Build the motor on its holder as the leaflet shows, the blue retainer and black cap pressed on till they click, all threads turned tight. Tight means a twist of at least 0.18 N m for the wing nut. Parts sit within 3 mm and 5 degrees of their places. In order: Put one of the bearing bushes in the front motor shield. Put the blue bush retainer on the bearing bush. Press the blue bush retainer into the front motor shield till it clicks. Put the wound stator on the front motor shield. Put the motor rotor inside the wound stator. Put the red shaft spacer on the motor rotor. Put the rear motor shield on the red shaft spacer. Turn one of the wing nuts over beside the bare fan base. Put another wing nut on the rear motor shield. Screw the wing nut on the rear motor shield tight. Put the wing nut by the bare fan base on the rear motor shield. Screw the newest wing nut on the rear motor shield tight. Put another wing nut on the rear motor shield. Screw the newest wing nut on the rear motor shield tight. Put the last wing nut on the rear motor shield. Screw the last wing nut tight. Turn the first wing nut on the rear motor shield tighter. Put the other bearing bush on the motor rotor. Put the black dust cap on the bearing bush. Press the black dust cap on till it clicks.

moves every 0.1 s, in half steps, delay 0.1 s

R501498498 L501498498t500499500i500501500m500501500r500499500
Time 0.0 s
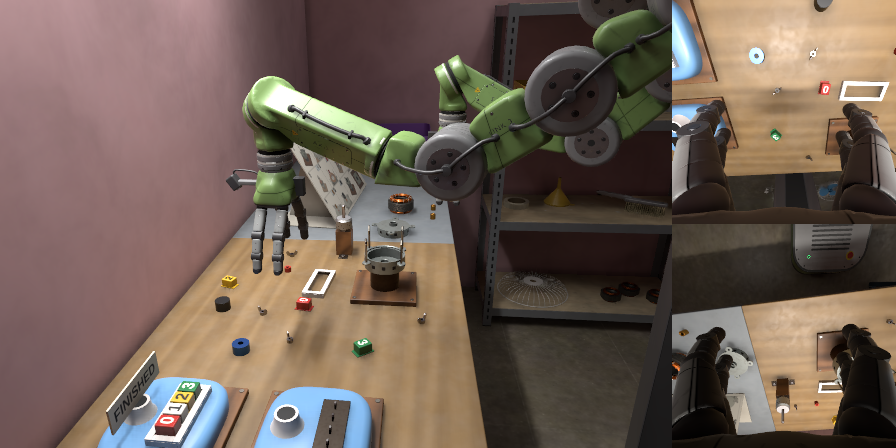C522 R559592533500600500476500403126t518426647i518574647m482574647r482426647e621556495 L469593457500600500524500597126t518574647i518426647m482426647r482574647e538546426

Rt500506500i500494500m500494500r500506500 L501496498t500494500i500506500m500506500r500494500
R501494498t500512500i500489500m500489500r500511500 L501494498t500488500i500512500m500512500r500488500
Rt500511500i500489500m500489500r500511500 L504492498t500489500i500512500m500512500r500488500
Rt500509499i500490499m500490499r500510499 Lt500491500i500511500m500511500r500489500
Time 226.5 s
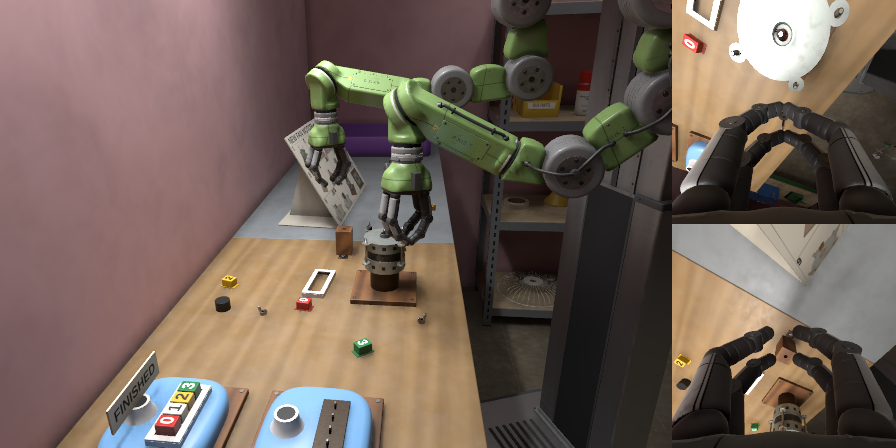C522 R488595571500600500592500539020t518482646i518518647m482518646r482482646e565538562 L527598481498599488593506536000t518504644i518493646m482497644r482505644e598562469

L505496532502462501500
L504516517502478501500
L503516505
hold
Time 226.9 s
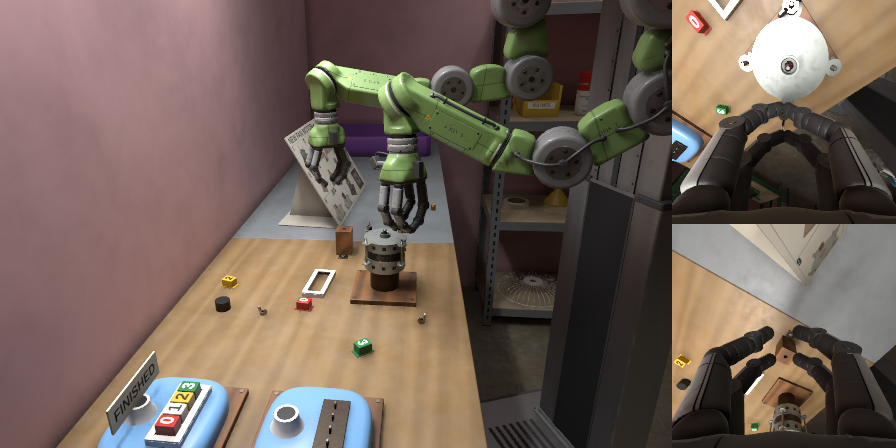C522 R488595571500600500592500539020t518482646i518518647m482518646r482482646e565538562 L527597488501599488578507562000t518504644i518493646m482497644r482505644e596559471

hold
hold
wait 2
L504500495
hold
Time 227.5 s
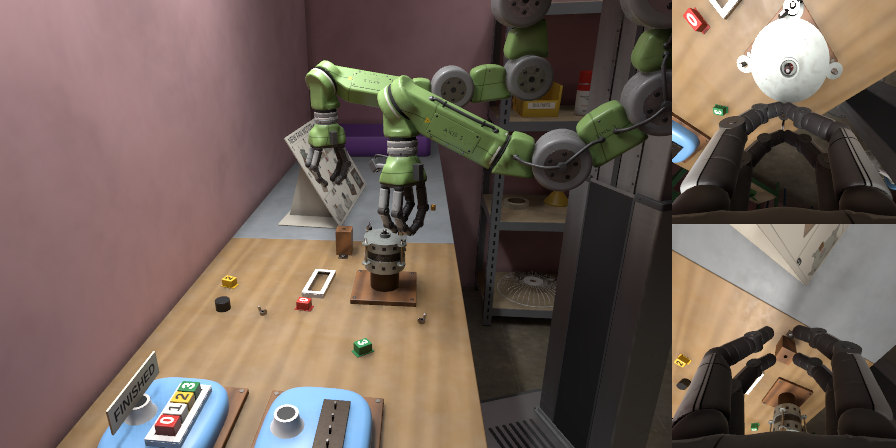C522 R488595571500600500592500539020t518482646i518518647m482518646r482482646e565538562 L527598489501599488578507563000t518504644i518493646m482497644r482505644e596560472

L503498497
hold
hold
L504508498t500463469i500553440
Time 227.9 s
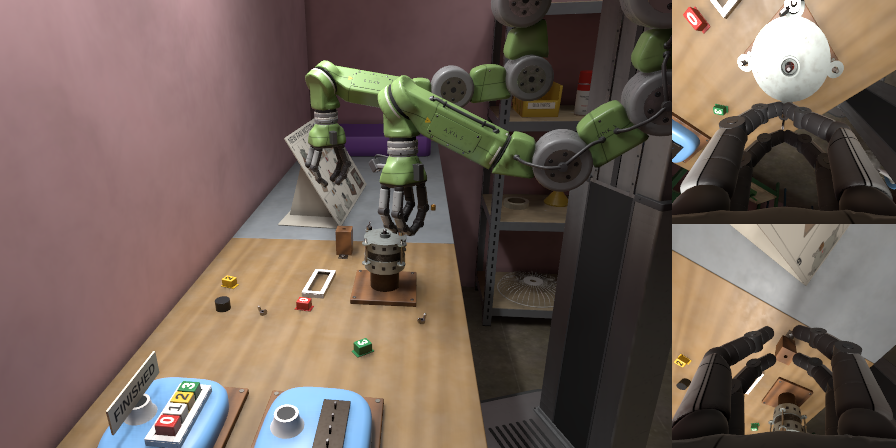C522 R488595571500600500592500539020t518482646i518518647m482518646r482482646e565538562 L527598488501599488578507563000t518504644i518493646m482497644r482505644e596560471

L504516498500500497500
L503520500
L503520500
L503512500
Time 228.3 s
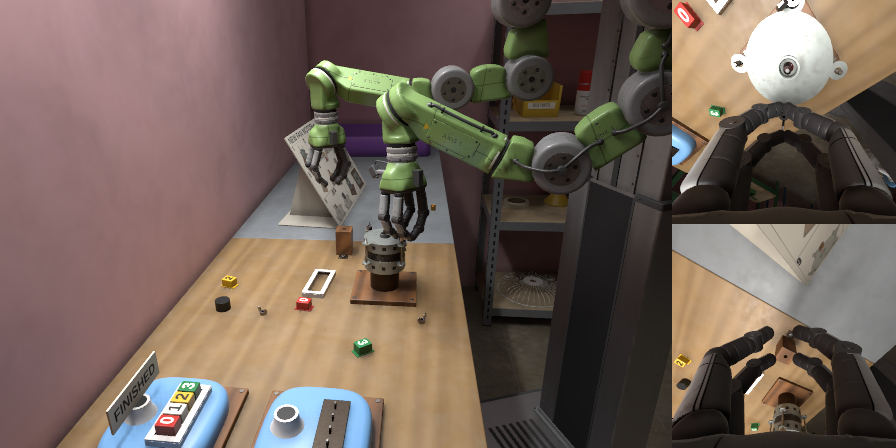C522 R488595571500600500592500539020t518482646i518518647m482518646r482482646e565538562 L528601488503599488578505563000t518504644i518494646m482497644r482505644e596561471

hold
hold
L501500498502548501500
L500500497502598501500
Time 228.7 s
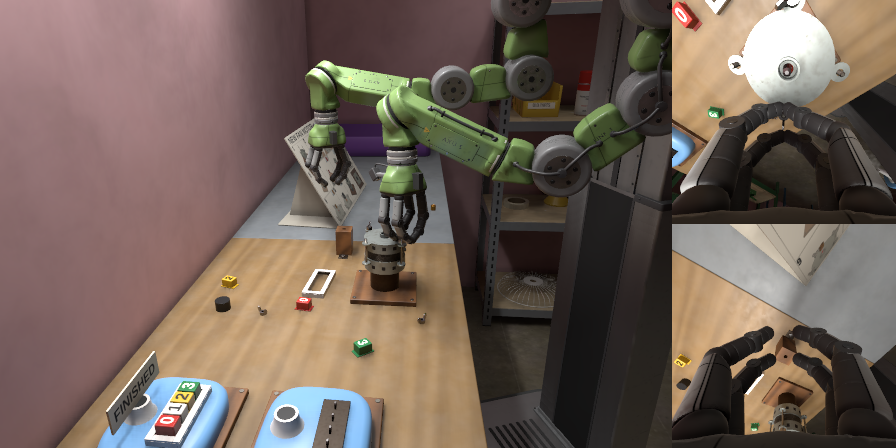C522 R488595571500600500592500539020t518482646i518518647m482518646r482482646e565538562 L527602488502599488579506560000t519504644i518494646m482497644r482505644e596563471

L500498497500620500500
L498498496500622500500
L497500497500622500500
L498500499500624500500
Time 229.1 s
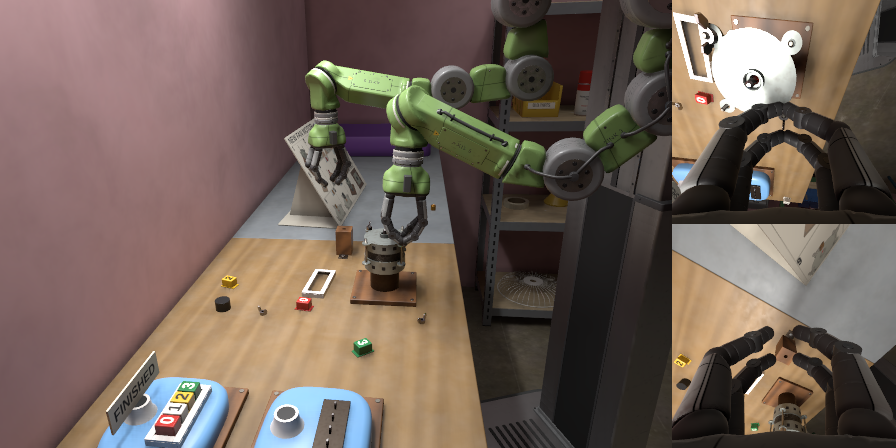C522 R488595571500600500592500539020t518482646i518518647m482518646r482482646e565538562 L526602488493599490599506491000t519504644i518494646m482497644r482505644e600564470

L499498502500624500500
L499500502500622500500
L499500502500622500500
L500498503500622500500
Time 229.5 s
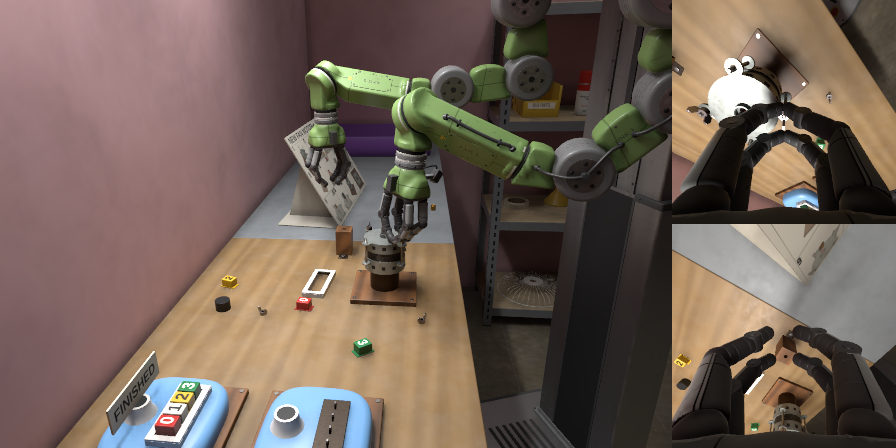C522 R488595571500600500592500539020t518482646i518518647m482518646r482482646e565538562 L525602488488599499556506417000t519504644i518494646m482497644r482505644e604563468

L500500503500622500500
L502500504500622500500
L503498503499624502500
L503500503499624502500
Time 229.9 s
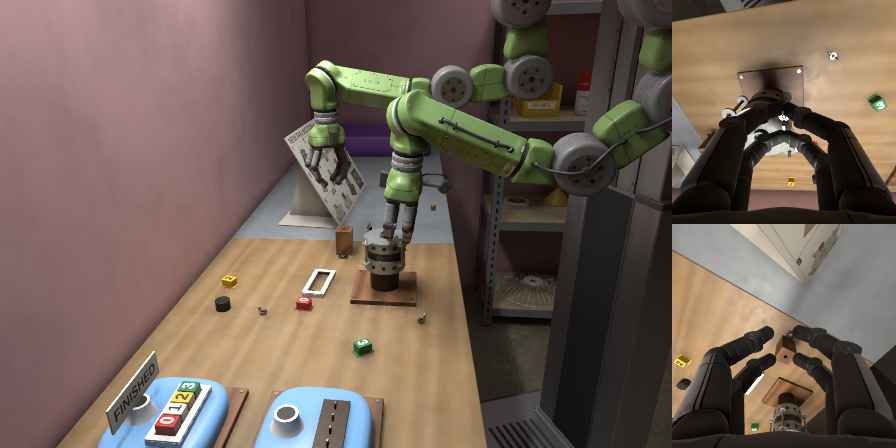C522 R488595571500600500592500539020t518482646i518518647m482518646r482482646e565538562 L525602490493599510462506408000t519504644i518494646m482497644r482505644e603561467

L503500503500622500500
L506498502500622500500
L506498502500622500500
L507500501500624503500
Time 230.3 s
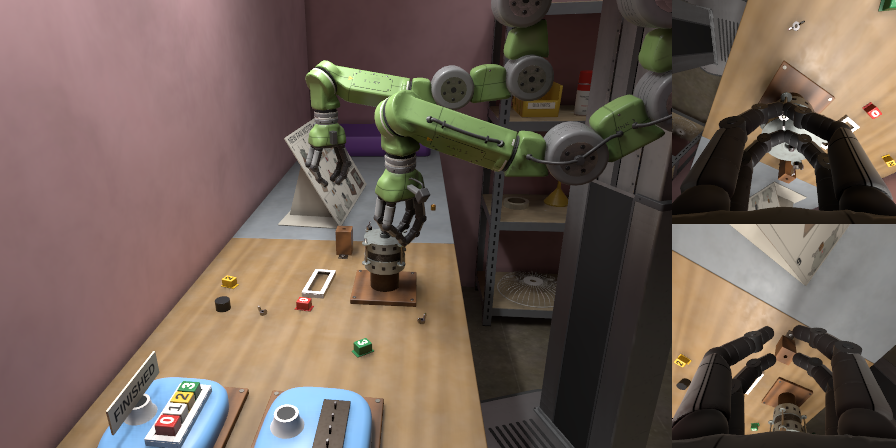C522 R488595571500600500592500539020t518482646i518518647m482518646r482482646e565538562 L526602491503599512405506471000t519504644i518494646m482497644r482505644e598556467

L506498499502624501500
L507498498500624500500
L507500498499622502500
L507500498500622503500
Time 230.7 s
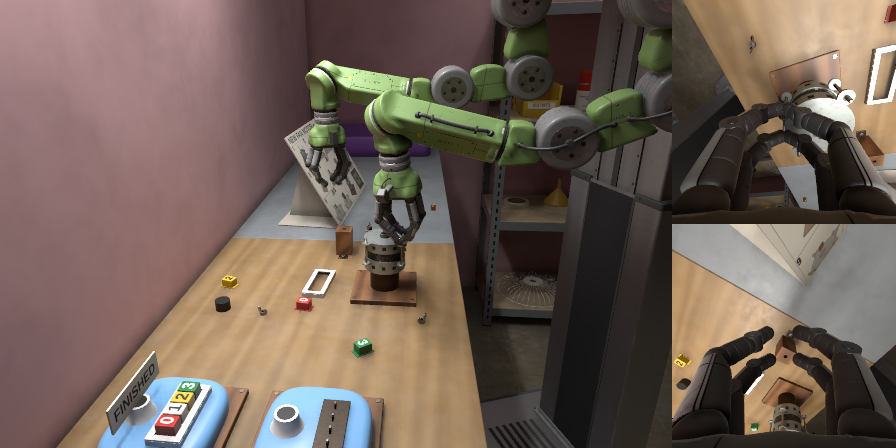C522 R488595571500600500592500539020t518482646i518518647m482518646r482482646e565538562 L527602491511599507412507546000t519504644i518494646m482497644r482505644e595549469

L505498497502622501500
L504498495500622500500
L505500494500624500500t500463470i500553439
L504500495500624500500
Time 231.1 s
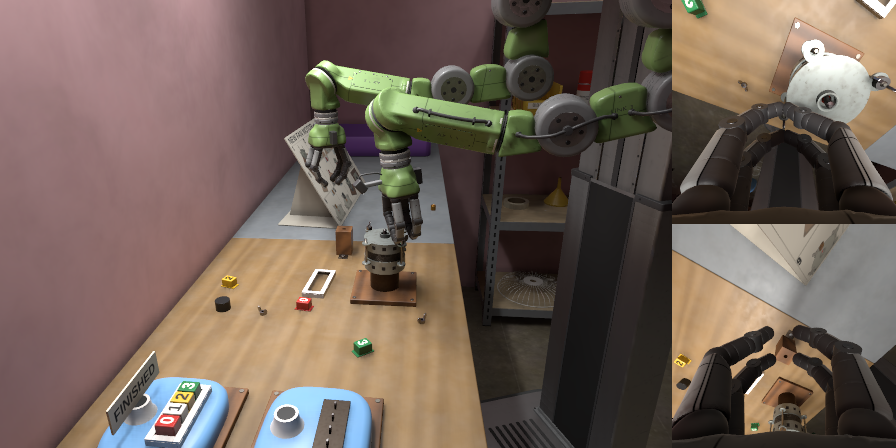C522 R488595571500600500592500539020t518482646i518518647m482518646r482482646e565538562 L528602490512599496479506598000t519504644i518494646m482497644r482505644e594544470

L502498494500622500500
L502498494501614498500t500470479i500547458m500543462r500457463e517500498
Re500494500 L503498497501574498500t500489495i500520490m500518491r500482491e508508499
Lt500501500i500500501m500500501r500500501
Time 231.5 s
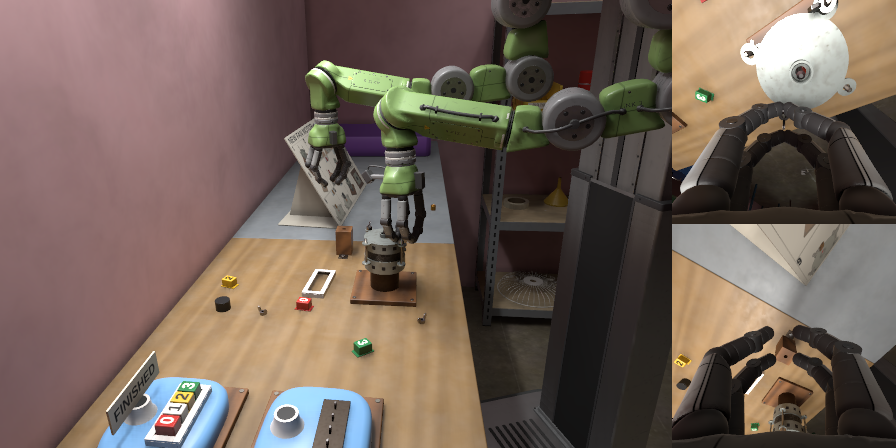C522 R488596571500600500592500539020t518482646i518518647m482518646r482482646e565538562 L528602488504599488566506575000t519505644i518494646m482496645r482505645e598541471

L503500500i500499500m500499500r500501500
L503500500502500501500t500501499i500499499m500499499r500501499
Lt500501499i500499499m500499499r500501499
L503500500500500500500t500506500i500494499m500494499r500505499
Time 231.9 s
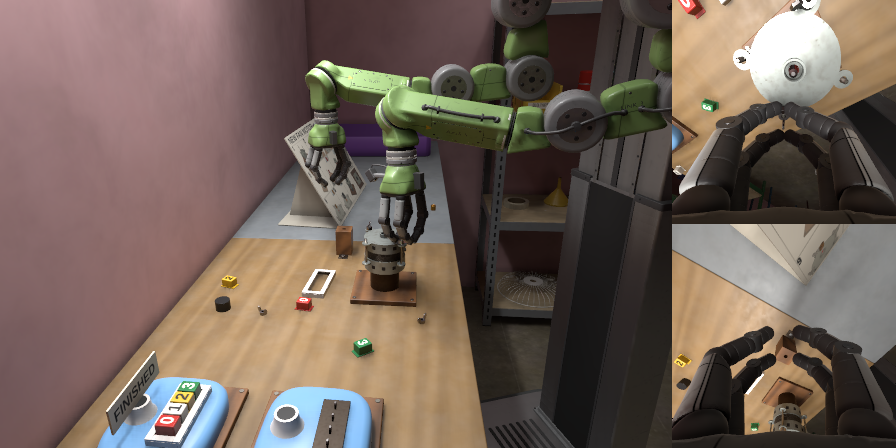C522 R488595571500600500592500539020t518482646i518518647m482518646r482482646e565537562 L528602489503599488570506571001t519507645i518490647m482494646r482508645e599542470

Lt500513502i500488500m500487501r500511501
Li500488500r500511501
Li500493500m500491501
Lr500504501
